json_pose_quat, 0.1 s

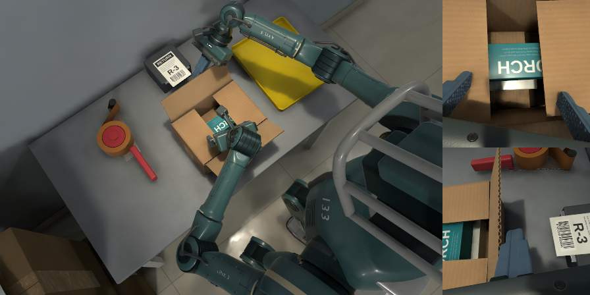R 612 -134 912, 11 68 -73, 99 -14 2, 0. L 436 -59 862, 44 -24 -87, -50 -87 -1, 110. Base. Camera 204 263 1906, 20 -25 -95, -79 -61 -1
{"right": {"position": [0.612, -0.134, 0.912], "rotation": [0.236, -0.698, -0.613, -0.285], "gripper": 0.000}, "left": {"position": [0.436, -0.059, 0.862], "rotation": [0.062, 0.934, -0.249, 0.250], "gripper": 0.110}, "base": [0.000, 0.000, 0.000]}

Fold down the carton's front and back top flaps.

{"right": {"position": [0.569, -0.123, 0.916], "rotation": [0.238, -0.699, -0.616, -0.276]}, "left": {"position": [0.435, -0.059, 0.860], "rotation": [0.064, 0.934, -0.249, 0.248]}}
